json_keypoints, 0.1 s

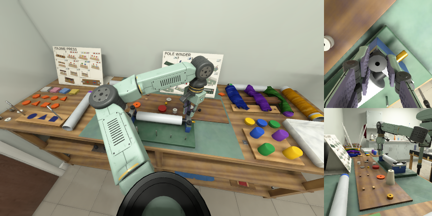R 636 -132 104, 0 0 -100, -78 -63 0, 24. Base. Head 2 45. Camera 237 3 530, 71 2 -71, 3 -100 0
{"arm": {"points": [636.2, -132.0, 224.3, 653.2, -117.8, 104.4, 618.9, -145.3, 104.3]}, "base": [0.0, 0.0, 0.000], "head": [0.032, 0.785]}

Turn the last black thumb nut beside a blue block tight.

{"arm": {"points": [637.1, -131.2, 225.4, 661.1, -117.4, 105.3, 612.8, -146.1, 105.5]}, "base": [0.0, 0.1, 0.000]}
